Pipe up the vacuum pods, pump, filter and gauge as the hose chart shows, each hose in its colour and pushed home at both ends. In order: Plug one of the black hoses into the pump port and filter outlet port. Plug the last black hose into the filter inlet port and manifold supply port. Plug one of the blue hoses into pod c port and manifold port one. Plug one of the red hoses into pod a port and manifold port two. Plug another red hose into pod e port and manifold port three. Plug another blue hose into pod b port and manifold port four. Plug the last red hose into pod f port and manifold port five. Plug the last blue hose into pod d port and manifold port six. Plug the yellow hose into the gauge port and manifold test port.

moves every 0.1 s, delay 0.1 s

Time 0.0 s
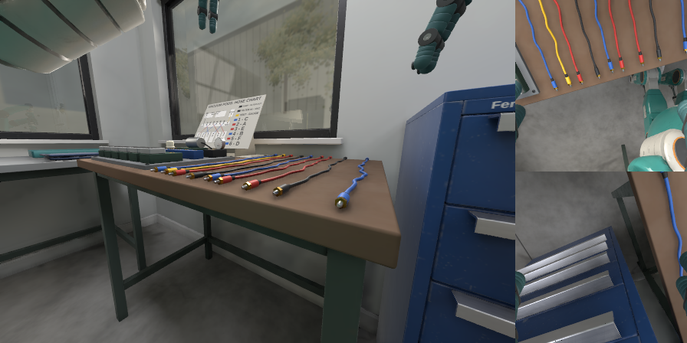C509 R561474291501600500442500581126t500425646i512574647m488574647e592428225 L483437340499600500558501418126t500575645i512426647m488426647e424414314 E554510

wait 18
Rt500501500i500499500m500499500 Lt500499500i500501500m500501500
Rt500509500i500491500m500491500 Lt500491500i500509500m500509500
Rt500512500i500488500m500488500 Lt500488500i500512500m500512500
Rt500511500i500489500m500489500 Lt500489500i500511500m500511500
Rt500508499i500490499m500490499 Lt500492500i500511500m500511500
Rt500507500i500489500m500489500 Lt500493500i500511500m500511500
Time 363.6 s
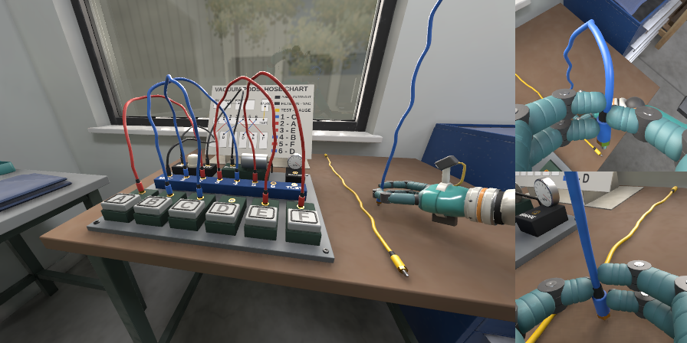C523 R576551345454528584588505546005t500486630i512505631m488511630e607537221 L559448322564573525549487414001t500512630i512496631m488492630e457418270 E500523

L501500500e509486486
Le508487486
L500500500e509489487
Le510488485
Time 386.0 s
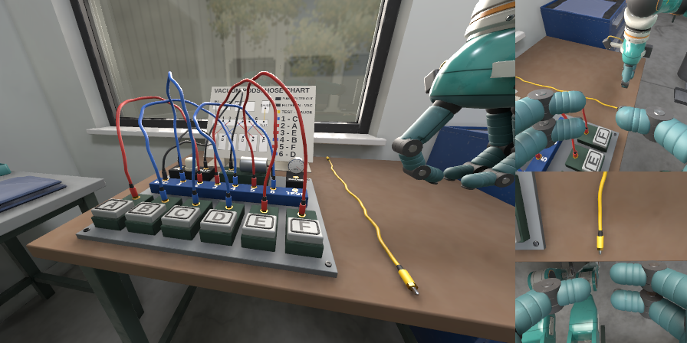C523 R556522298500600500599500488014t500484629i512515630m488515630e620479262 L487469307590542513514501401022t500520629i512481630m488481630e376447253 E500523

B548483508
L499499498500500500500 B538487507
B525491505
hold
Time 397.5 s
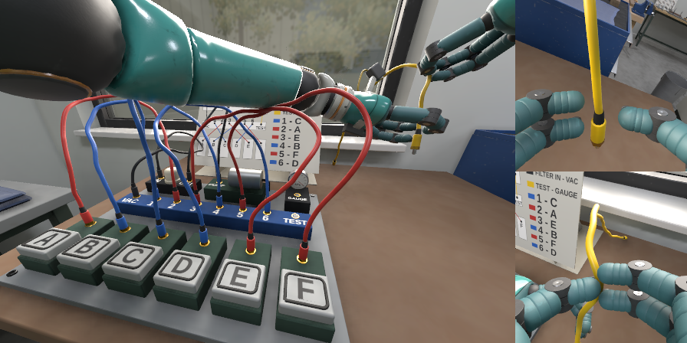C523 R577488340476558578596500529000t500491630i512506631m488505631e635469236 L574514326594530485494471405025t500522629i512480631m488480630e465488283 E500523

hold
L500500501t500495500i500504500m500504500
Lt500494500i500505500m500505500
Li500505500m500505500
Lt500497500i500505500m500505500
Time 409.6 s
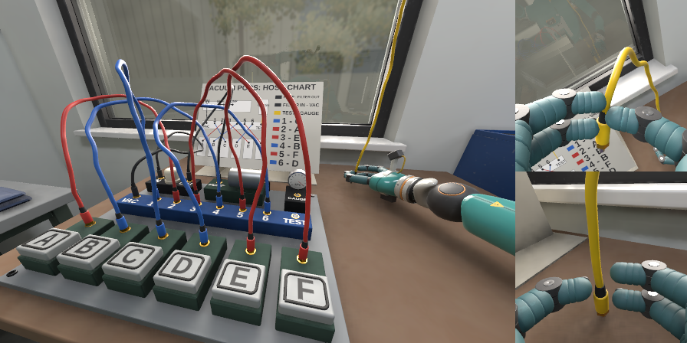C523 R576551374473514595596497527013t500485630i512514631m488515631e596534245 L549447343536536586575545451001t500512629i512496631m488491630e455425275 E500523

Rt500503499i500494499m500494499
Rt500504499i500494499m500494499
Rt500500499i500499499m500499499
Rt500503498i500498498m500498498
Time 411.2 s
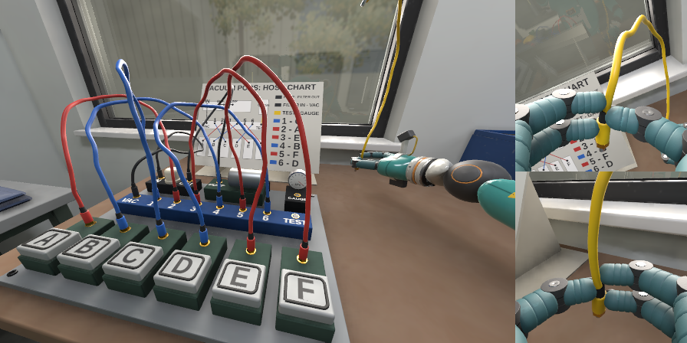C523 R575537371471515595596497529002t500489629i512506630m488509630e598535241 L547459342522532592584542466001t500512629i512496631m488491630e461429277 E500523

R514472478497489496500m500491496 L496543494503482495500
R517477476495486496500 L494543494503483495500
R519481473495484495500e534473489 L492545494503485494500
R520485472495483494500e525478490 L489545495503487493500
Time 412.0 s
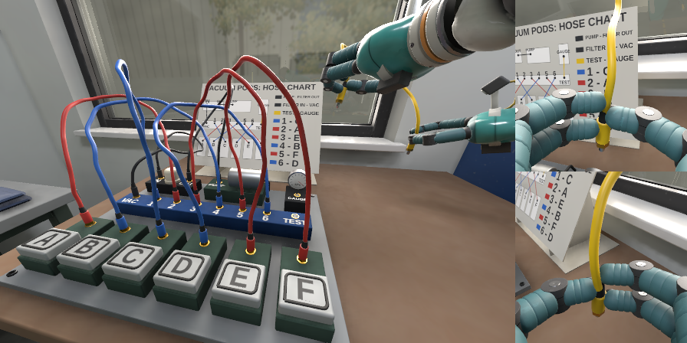C523 R589519348442532575577490564002t500489629i512506630m488509630e622518231 L538497337488523597597523507001t500512629i512496631m488492630e478451278 E500523

R511504457498493499500 L476546496503495489500e502514502
R508509453500495501500 L479544497503496490500e503515501
R506512450500496502500 L481542499502496492500e501522502
R505514449500498503500 L485538502501497494500
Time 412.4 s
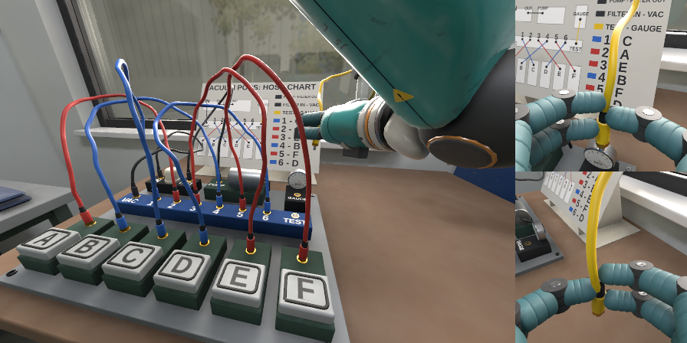C523 R593520330434535567569491572002t500489629i512506630m488509630e627517218 L528517336485520597599508514001t500512629i512496631m488492630e478458279 E500523

R504514453501498503500 L489535504501498496500
R502510470 L494534506
R501503490500499501500 L497530507
R500500500 L499517505
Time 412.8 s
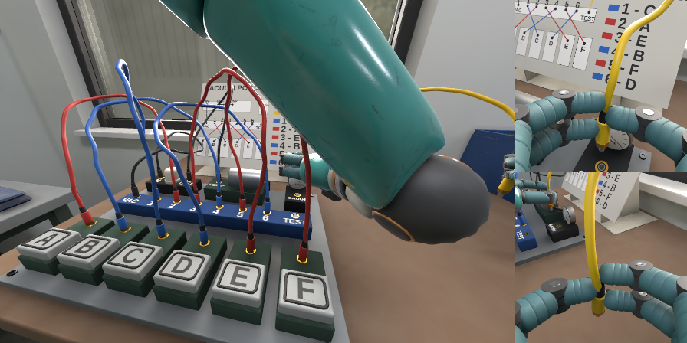C523 R595525311431532565567493574002t500489629i512506630m488509630e626521200 L523533337483520596598501517001t500512629i512495631m488491630e478470280 E500523

hold
L500500499
hold
hold
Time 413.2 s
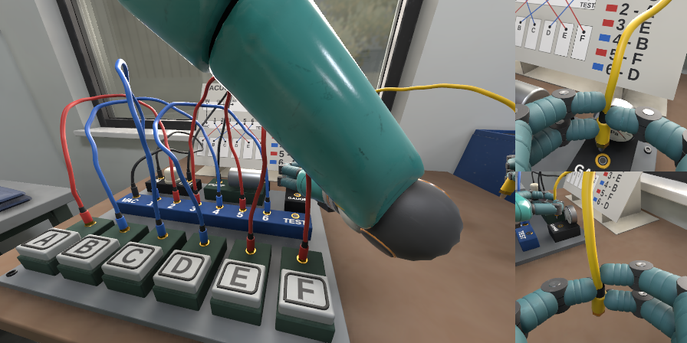C523 R595525311431532565567493574002t500489629i512506630m488509630e626521200 L523537338483520596598501517001t500512629i512495631m488491630e479473279 E500523

hold
hold
hold
L501506501505500500500
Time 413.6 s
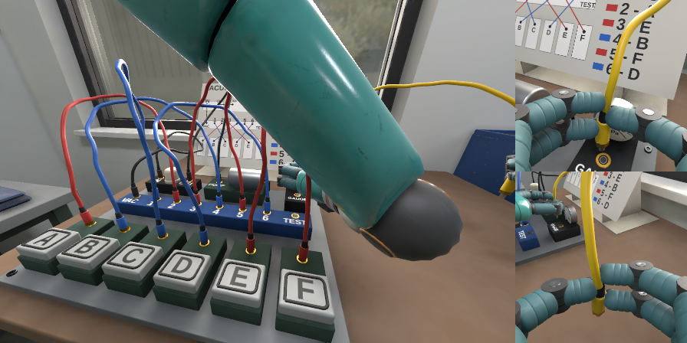C523 R595525311431533565567493574002t500489629i512506630m488509630e626521200 L523537338483520596598501517001t500512629i512495631m488491630e479473279 E500523

L502512502509500500500
L502513501507500500500
L501509500
L500508500
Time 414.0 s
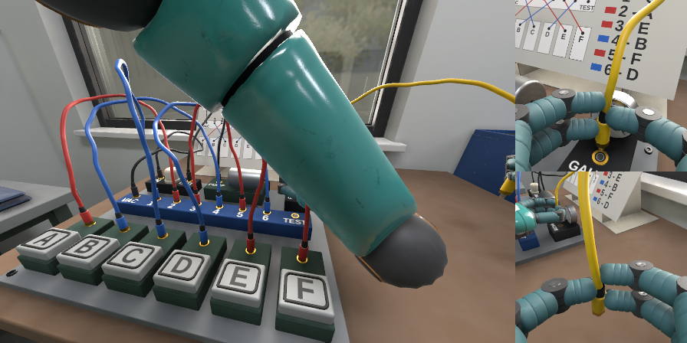C523 R595525311431533565567493574002t500489629i512506630m488509630e626521200 L523541339483511598598499517002t500512629i512495631m488491630e481480277 E500523

L499508500
hold
L500503500
hold
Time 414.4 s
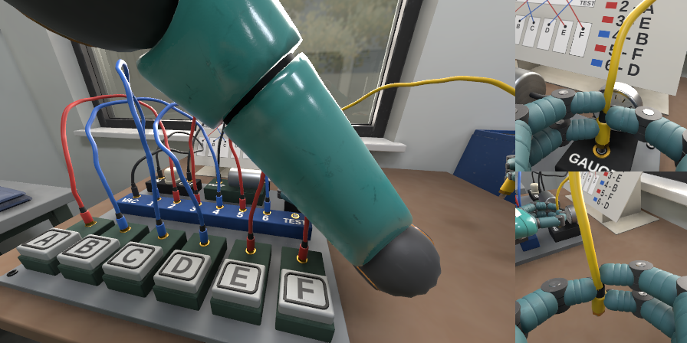C523 R595525311431533565567493574002t500489629i512506630m488509630e626521200 L523543339483511598598499517002t500512629i512495631m488491630e482482277 E500523

L500502500500500500500
hold
hold
L499506500502500500500t500487492i500511493m500510495
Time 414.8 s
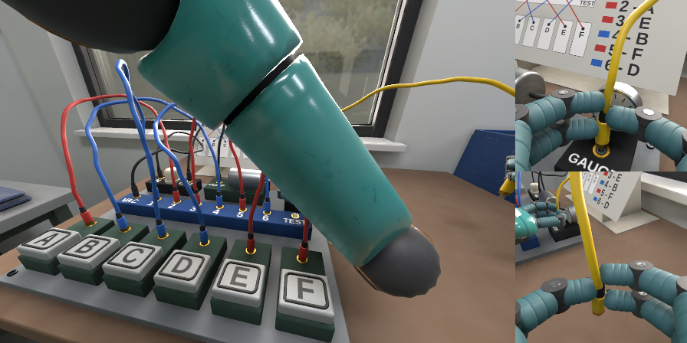C523 R595526311431533565567493574002t500489629i512506630m488509630e626521200 L523543339483511598598499517002t500512629i512495631m488491630e482482276 E500523

L499510500504500500500t500486491i500512492m500511494
L500513499
L500515499t500487492i500512493m500510495
L500518498
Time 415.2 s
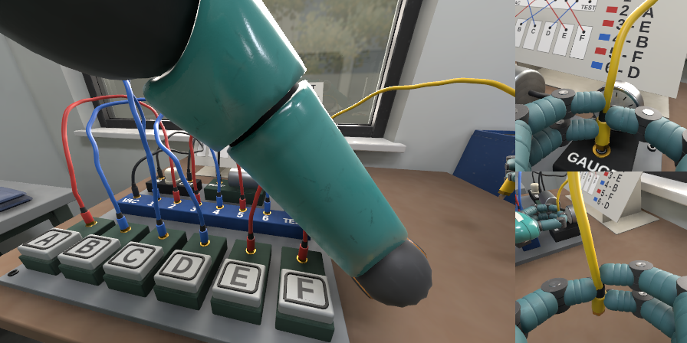C523 R595526311431532565567493574002t500489629i512506630m488509630e626521200 L523544339483506598598498517001t500512629i512495631m488492630e483486275 E500523

L500517499t500486491i500512492m500511494
L499516499
L499515499
L499511500
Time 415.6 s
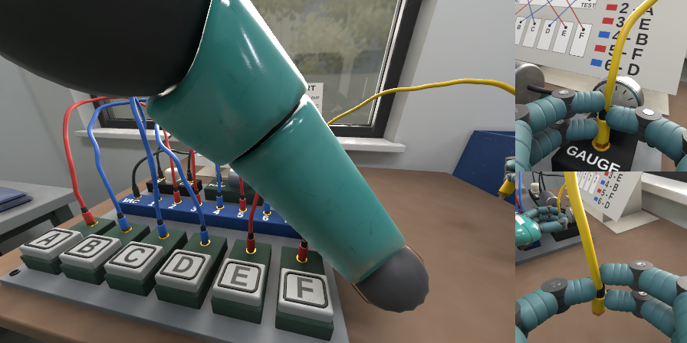C523 R595526311431533565567493574002t500489629i512506630m488509630e626521201 L524546339483505598598498517002t500512629i512495631m488491630e483488275 E500523

L499508500
hold
L499508500
hold
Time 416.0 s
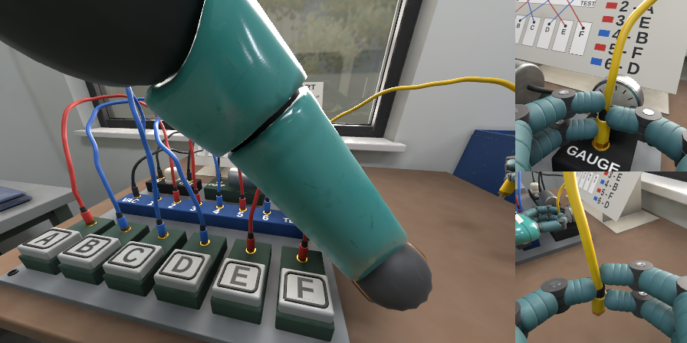C523 R595526311431533565567493574002t500489629i512506630m488509630e626521200 L523545339483507598598498517002t500512629i512495631m488491630e483487275 E500523

hold
L499503501500500500500
L500500501
L500499501
hold
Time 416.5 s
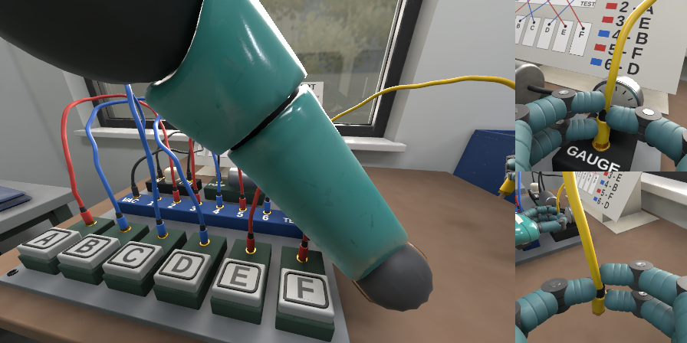C523 R595525311431533565567493574002t500489629i512506630m488509630e626521200 L523545339483507598598498517002t500512629i512495631m488491630e483486275 E500523

Lt500491494i500506495m500506496
Lt500500498i500495498m500497499
Lt500507500i500487499m500491500
Lt500509501i500487499m500490501
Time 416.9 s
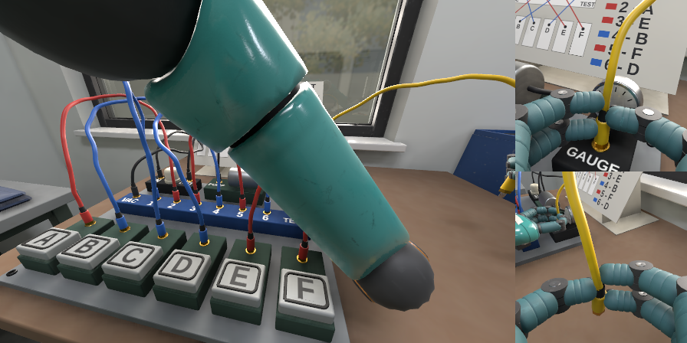C523 R595525311431532565567493574001t500489629i512506630m488509630e626521200 L524545339483507598599498517003t500512629i512493631m488490630e483486275 E500523

Lt500509501i500489500m500491501
Lt500504500i500495500m500496500
Lt500501500i500499500m500499500
Lt500499500
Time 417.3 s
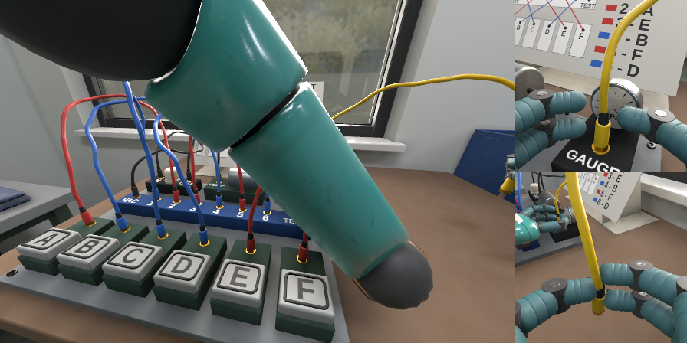C523 R595525311431532565567493574001t500489629i512506630m488509630e626521200 L523545339483506598598498517024t500521629i512480630m488481631e483486275 E500523

hold
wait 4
L500502499
hold
hold
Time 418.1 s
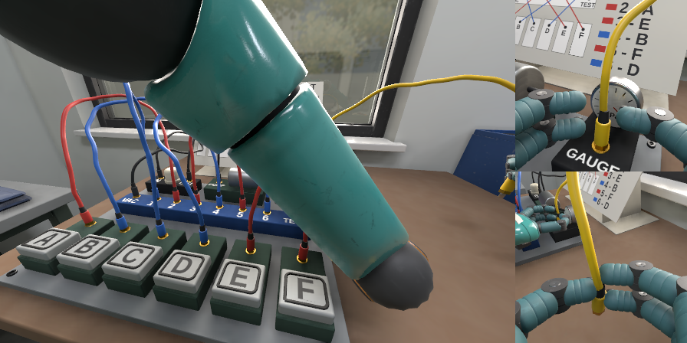C523 R595525311431532565567493574001t500489629i512506630m488509630e626521200 L523545339483506598598498517022t500520629i512481630m488481630e483486275 E500523

hold
L503495488
L505488476
L505479473500500499500
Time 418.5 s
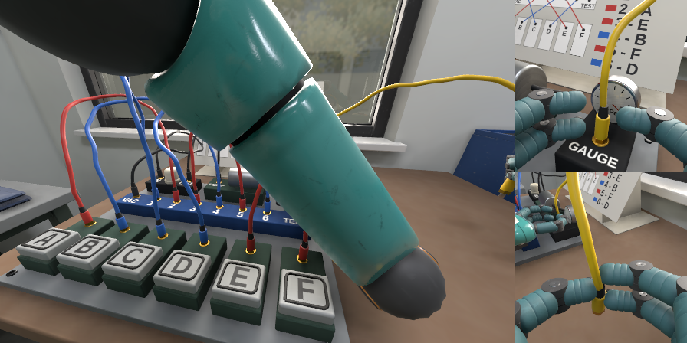C523 R595525311431532565567493574001t500489629i512506630m488509630e626521200 L524544335483506598599498517022t500520629i512481630m488481631e483485275 E500523

L504473476e509468499
L504466481498500500500e510458498
L504463485495500500500e506452498
L502463489492500498500e499450499
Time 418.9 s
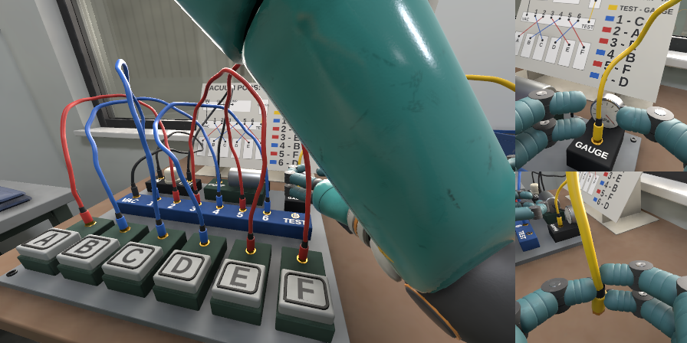C523 R595525311431532565567493574001t500489629i512506630m488509630e626521200 L526531326484509598599498516022t500520629i512481630m488481630e486472275 E500523

L501465491489500498500e496448497
L501468492486500498500e488452499
L501472493483501498500
L500473493482501497500
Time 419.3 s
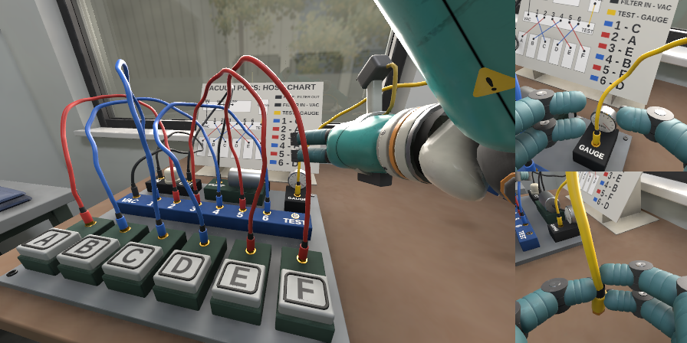C523 R595525311431532565567493574001t500489629i512506630m488509630e626521200 L526517322485527595599498516022t500520629i512481630m488481630e484450274 E500523

L500473494482501497500
L501473495482502497500
R497500500 L501472496483502497500
R479500502 L500468499486501497500
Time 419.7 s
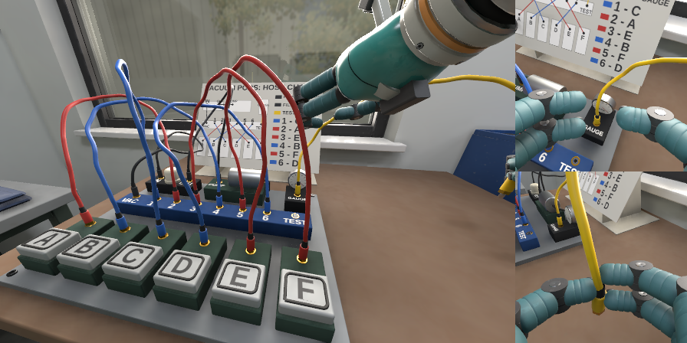C523 R595525311431532565567493574001t500489629i512506630m488509630e626521200 L527506319489551585599498514022t500520629i512481630m488481630e472437276 E500523

R460500505500499499500 L499464503488501498500
R451499506 L498459508492501499500
R450499505500498499500 L499455511495501499500
R450499505500498499500 L499453510
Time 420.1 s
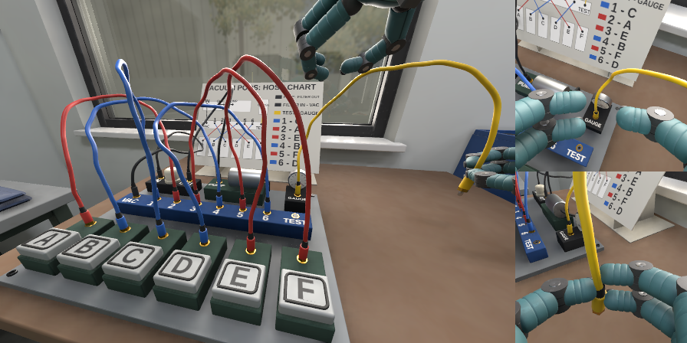C523 R578525313430533564566493575001t500489629i512506630m488509630e625522202 L526489320491564577599498513022t500520629i512481630m488481630e462428276 E500523

R451499505500499499500 L499452506
R450498505500499499500 L500451498e497478486
R450498505500498499500e491508524 L501452489e498477483
R451499505e486512526 L502454480e499478483
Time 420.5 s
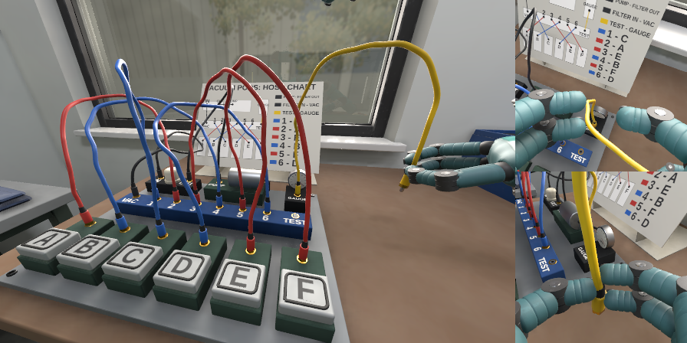C523 R556525315429534562564492577001t500489629i512506630m488509630e624522210 L526468322491564576599498513022t500520629i512481630m488481630e458419271 E500523

R450500505500499499500e482515528 L503459476e500480483
R451500505500499499500e478516529 L502474484
R454500505500498499500e475517527
R458504506500498499500 L500500500
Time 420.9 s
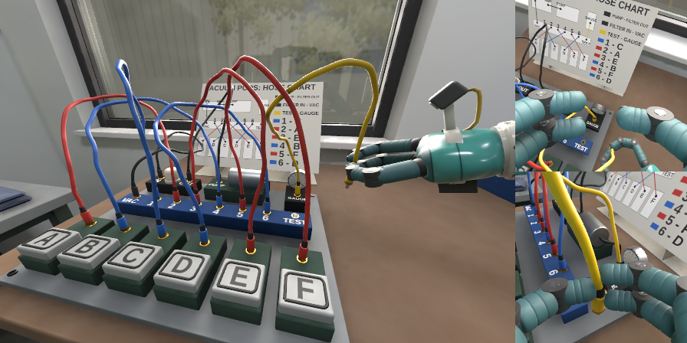C523 R535525318429534561562491578001t500489629i512506630m488509630e617529222 L527454314491564576599498513022t500520629i512481630m488481630e457411265 E500523

R464509505500499499500
R472513504
R480518504
R487523505
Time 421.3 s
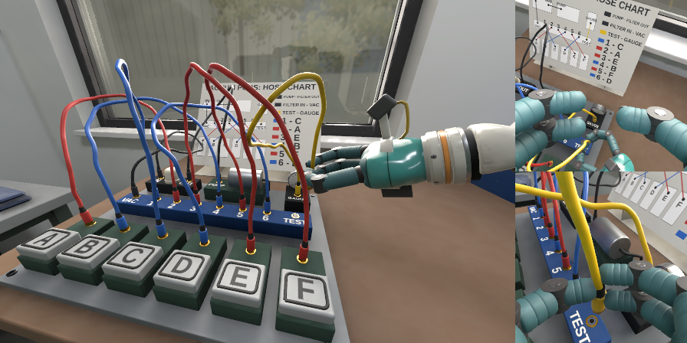C523 R520529320428535560561490579001t500489629i512506630m488509630e606535229 L527454314491564576599498514022t500520629i512481630m488481630e458411265 E500523

R492525505
R496517503
hold
hold
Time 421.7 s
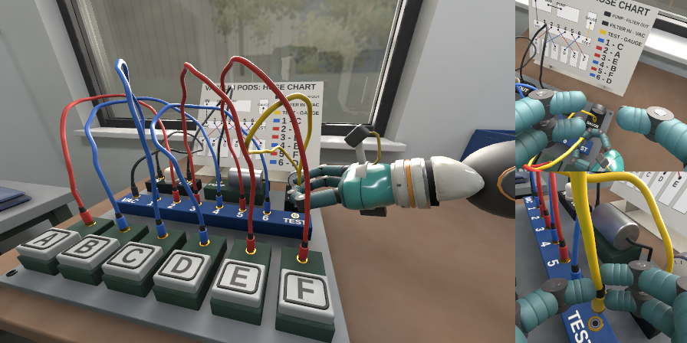C523 R517537321428535560561490579001t500489629i512506630m488509630e602538229 L527454314491564576599498514022t500520629i512481630m488481630e458411265 E500523

hold
hold
hold
L500499501
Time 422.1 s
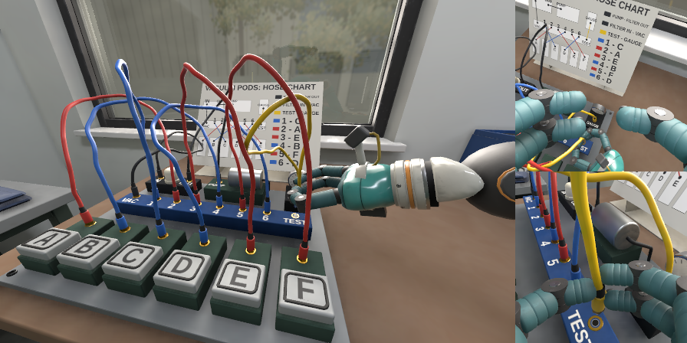C523 R517537321428535560561490579001t500489629i512506630m488509630e602538229 L527454314491564576599498514022t500520629i512481630m488481630e458411265 E500523

hold
hold
hold
R499505499499499497500
R499510499497499494500
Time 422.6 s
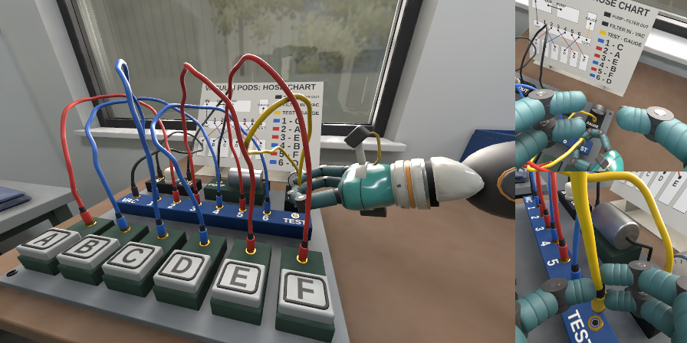C523 R517537321428535560561490579001t500489629i512506630m488509630e602538229 L527454314491564576599498514022t500520629i512481630m488481630e458411265 E500523

R499509500497499495500
R499507500498500497500
R499507500499500498500
R499507499
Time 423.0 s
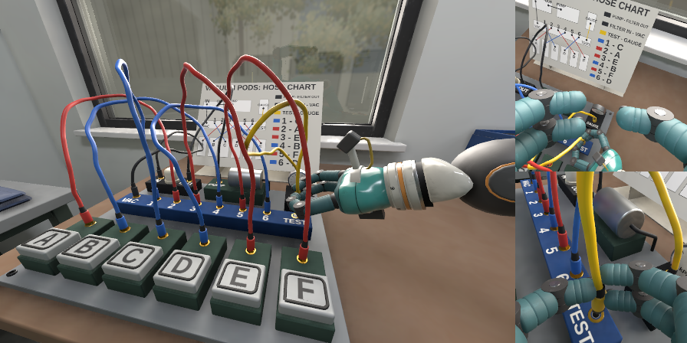C523 R517541321430542558559489580001t500489629i512506630m488509630e602537231 L527454314491564576599498514022t500520629i512481630m488481630e458411265 E500523

R500504500
hold
hold
hold
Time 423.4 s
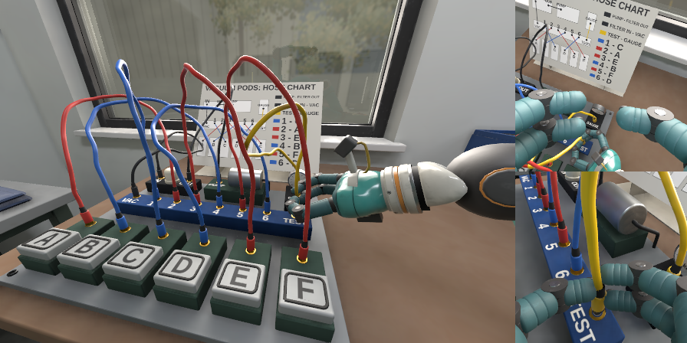C523 R517542321430543558559489580001t500489629i512506630m488509630e602538231 L527454314491564576599498514022t500520629i512481630m488481630e458411265 E500523

hold
R501506500501500500500
R501509499
R501509499501499500500
hold
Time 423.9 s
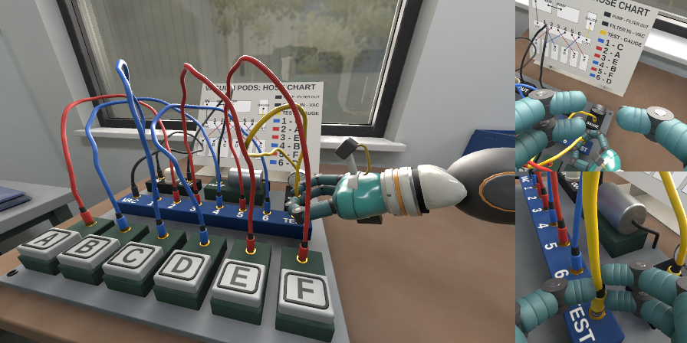C523 R517543321430541558559488580001t500489628i512506630m488509630e602538230 L527454314491564576599498514022t500520629i512481630m488481630e458411265 E500523

hold
hold
R500503500
R500500500500499500500i500492496
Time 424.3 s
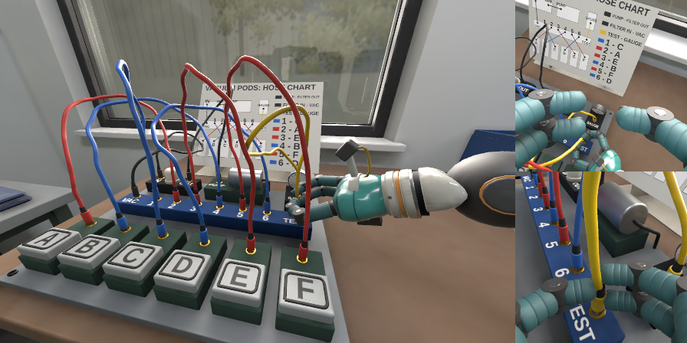C523 R517543321430541558559487580001t500489628i512506630m488509630e602538230 L527454314491564576599498514022t500520629i512481630m488481630e458411265 E500523

R500500500501499500500t500505497i500497498m500496498
Rt500496500i500507500m500505500
Rt500490502i500514500m500511500
Rt500489502i500514500m500512500
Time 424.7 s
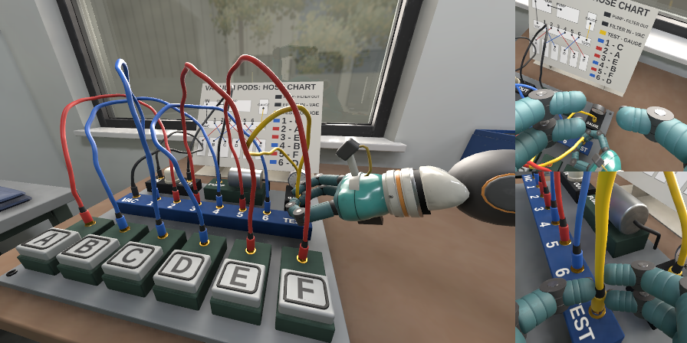C523 R517543321429541558558487580006t500487628i512509630m488511630e603537230 L527454314491564576599498514022t500520629i512481630m488481630e458411265 E500523

Rt500492501i500510501
Rt500497500i500504501
Rm500501500
hold
hold
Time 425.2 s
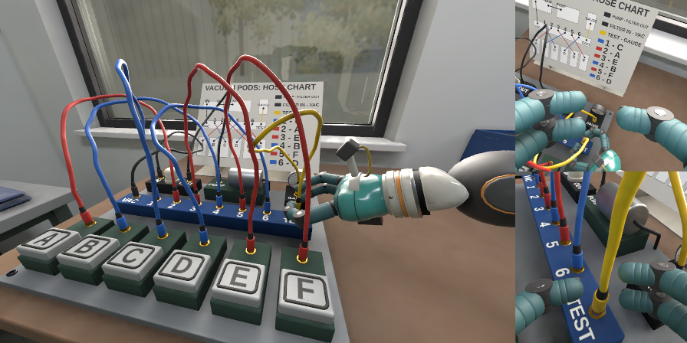C523 R517543321429541558558487580026t500478630i512521631m488521630e603537230 L527454314491564576599498514022t500520629i512481630m488481630e458411265 E500523

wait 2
R501500499499498507500
R502499499499496515500e508497493
R503499499499495518500
R503498499499496517500
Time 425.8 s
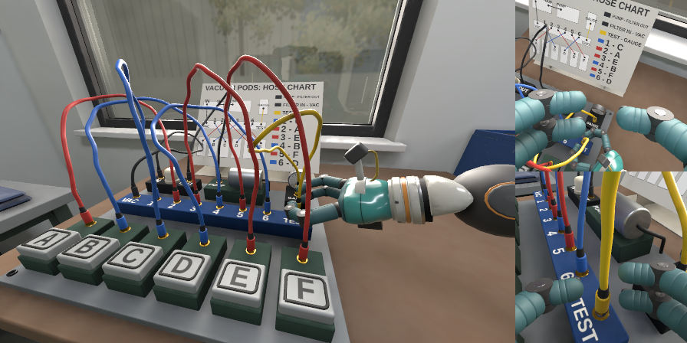C523 R517542320422531554556496583026t500478630i512521631m488521630e604537229 L527454314491564576599498514022t500520629i512481630m488481630e458411265 E500523

R502499500499497511500
hold
R499499500500500501500
hold
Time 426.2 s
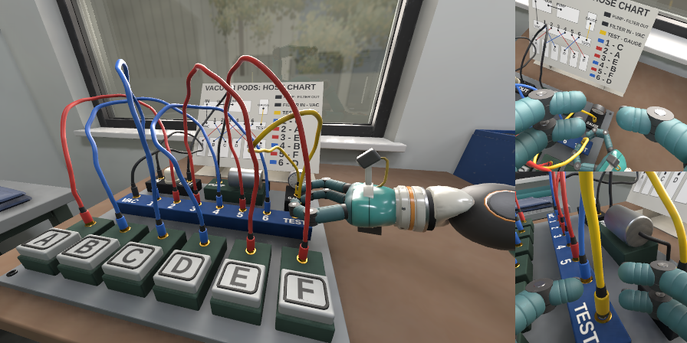C523 R518542320417521551553504585026t500478630i512521631m488521630e606536227 L527454314491564576599498514022t500520629i512481630m488481630e458411265 E500523

Rt500506500i500495500m500496501
hold
Ri500495500m500495501
Rt500503500i500495500m500495500
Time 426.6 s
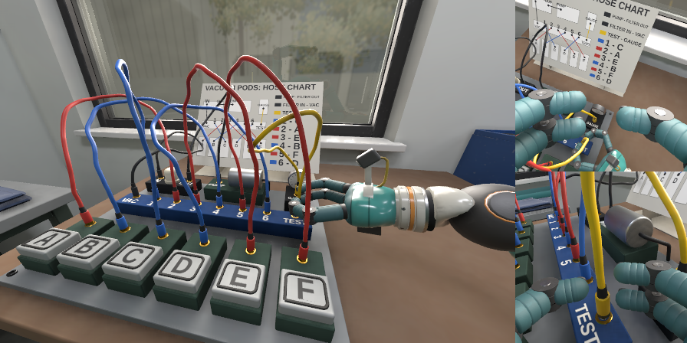C523 R517542320417521552553504585018t500483630i512517631m488518631e605537227 L527454314491564576599498514022t500520629i512481630m488481630e458411265 E500523

Rt500502500i500495500m500494500
Rt500503500i500495500m500494500
Rt500503500i500495500m500494500
Rt500504500i500495500m500494500
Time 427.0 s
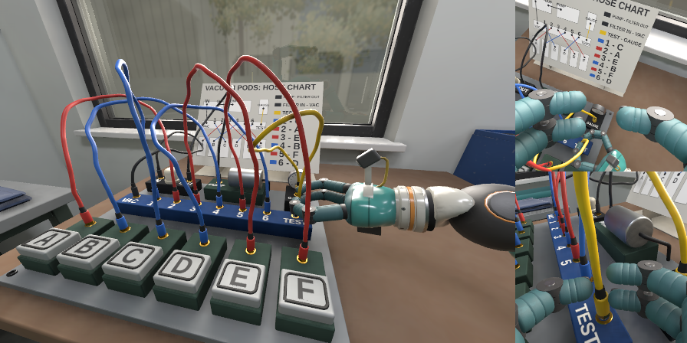C523 R517542320417521552553504585009t500485630i512511631m488512631e605537227 L527454314491564576599498514022t500520629i512481630m488481630e458411265 E500523

Rt500500499i500495500m500499499
Rt500499499i500495500m500500499
Ri500495500
Ri500495499
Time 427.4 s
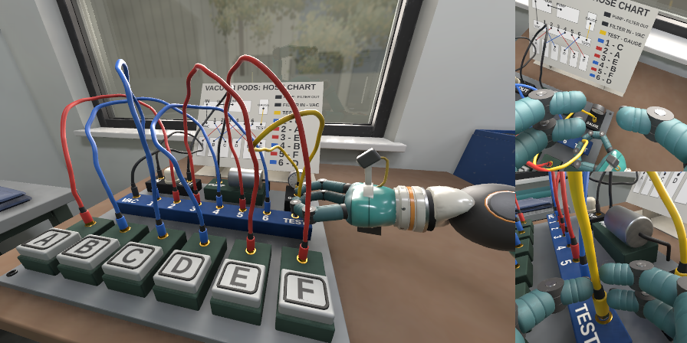C523 R517542320417521551553504585006t500485630i512506631m488511631e605537227 L527454314491564576599498514022t500520629i512481630m488481630e458411265 E500523

Rt500502499i500499499m500499499
Rt500504498i500499498m500497498
Rt500505498i500498498m500496498
hold
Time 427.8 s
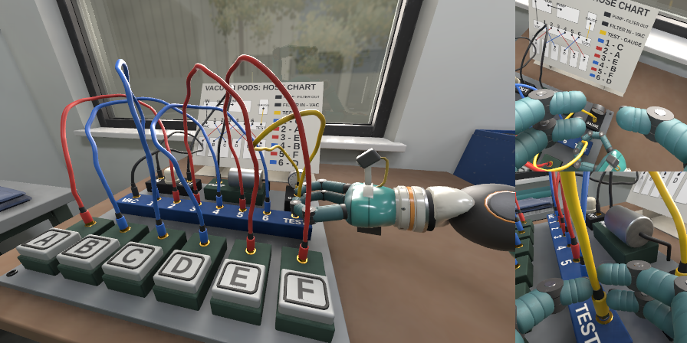C523 R517542320417521551553504585005t500486629i512505630m488511630e605537227 L527454314491564576599498514022t500520629i512481630m488481630e458411265 E500523

hold
hold
R499501501498500498500t500508496i500494497m500494497
R499501501495501497500t500513492i500490494m500489494
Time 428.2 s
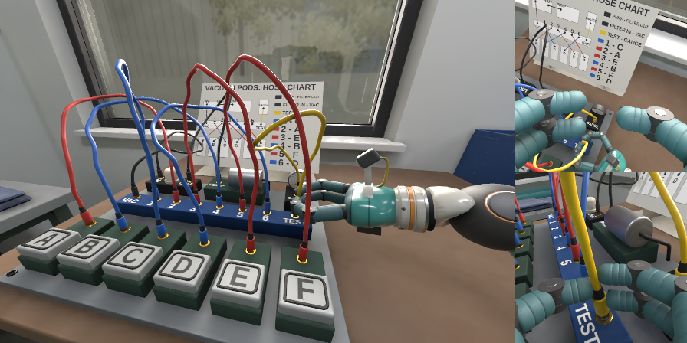C523 R517542320417521551553504584004t500486629i512505630m488510630e605537227 L527454314491564576599498514022t500520629i512481630m488481630e458411265 E500523

R498501502494501496500t500517488i500486491m500486491
R498502502494501496500m500486492
R499504501t500516489
R500507499
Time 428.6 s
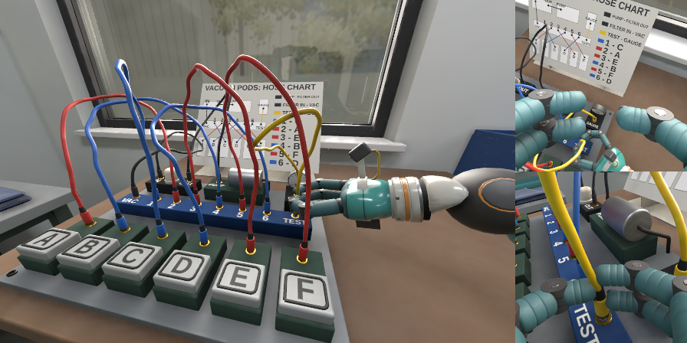C523 R517542321419530551555508583001t500488628i512503629m488510630e606534230 L527454314491564576599498514022t500520629i512481630m488481630e457411265 E500523

R500510498
R500514498
R500518498i500488493
R499520498
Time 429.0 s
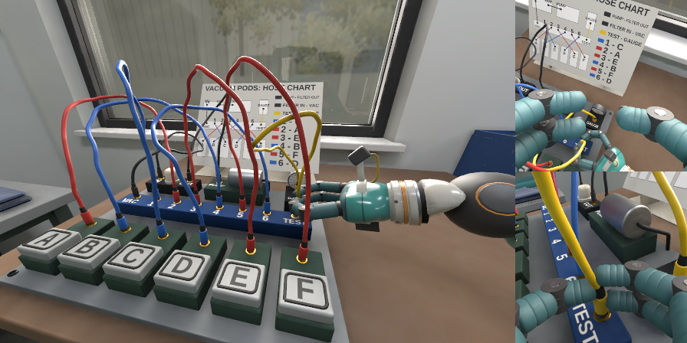C523 R517544321419529551555507583000t500489628i512503628m488510630e606535231 L527454314491564576599498514022t500520629i512481630m488481630e458411265 E500523

hold
hold
R501512499
R501509499
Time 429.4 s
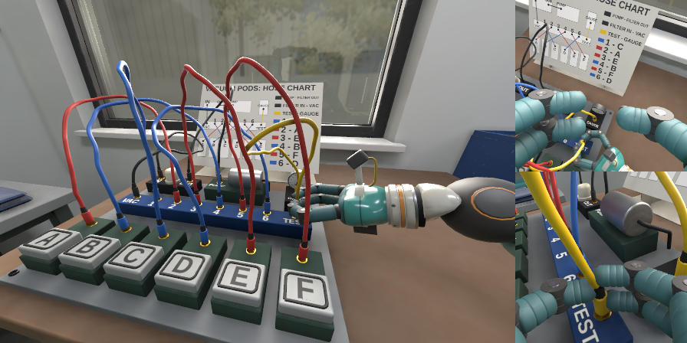C523 R517545322419529551555507583000t500489628i512502628m488510629e606535230 L527455314491564576599498514022t500520629i512481630m488481630e458412265 E500523

R500508499
hold
hold
hold
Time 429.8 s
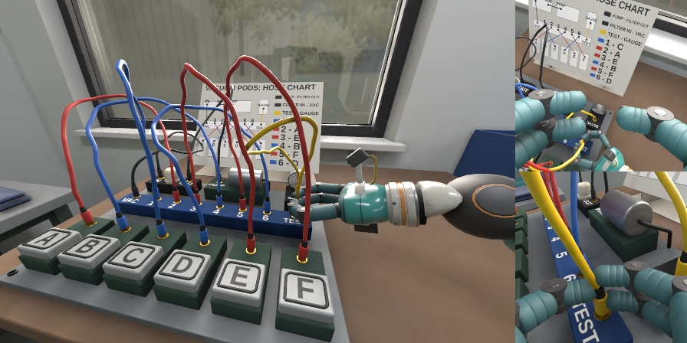C523 R517544322419530551555507583000t500489628i512502628m488510630e606535231 L527454314491564576599498514022t500520629i512481630m488481630e458411265 E500523

R501504500
R501500500500500500500
R500499500
Rt500515490
Rt500510494i500495497m500491495
